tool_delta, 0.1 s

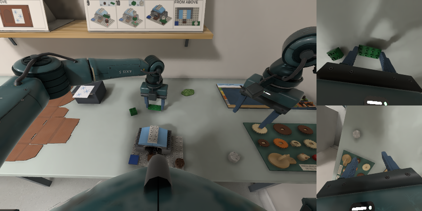R 288 300 246, 2 100 0, -62 1 78, 71. L -16 424 410, 0 100 1, 98 0 -18, 63. Base. Head 0 46. Camera 455, 0 72 70, 100 0 0

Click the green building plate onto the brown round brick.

R500500500 L462514466500499499490 B500500500
